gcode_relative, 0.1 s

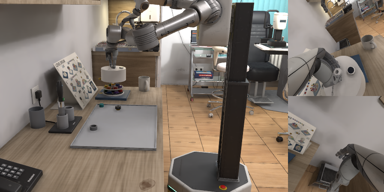R 634 -296 379, 0 0 -100, 100 -8 0, 104, tips 9 -10 133, 25 112 135, 7 113 135, -11 113 131. L 620 126 226, -1 0 -100, -48 87 0, 20, tips 15 -31 134, 26 -67 135, 7 -67 135, -11 -47 60. Base. Camera 118 1794 574, 18 -94 -30, -98 -19 1

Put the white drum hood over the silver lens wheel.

T1 G91 G1 X0.0 Y-0.3 Z-0.1
T2 G91 G1 X7.1 Y-20.6 Z0.5 A0.0 B0.0 C0.0 S5.9
T2 M100 (thumb) 0.0 0.0 -0.9
